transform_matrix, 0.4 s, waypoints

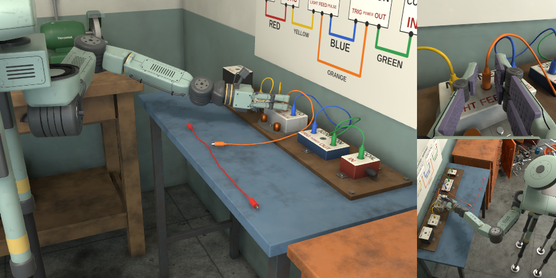R 872 76 89, 93 -35 -12, -35 -94 1, 23. Base. Camera 235 -1085 542, 30 86 -41, 94 -33 -1
matrix: 0.115 -0.349 0.930 0.872 -0.035 -0.937 -0.347 0.076 0.993 0.007 -0.120 0.089; gripper: 0.023
base: 0.000 0.000 0.000

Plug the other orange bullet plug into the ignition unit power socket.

matrix: -0.035 0.002 0.999 0.810 0.147 -0.989 0.008 0.093 0.988 0.148 0.034 0.113
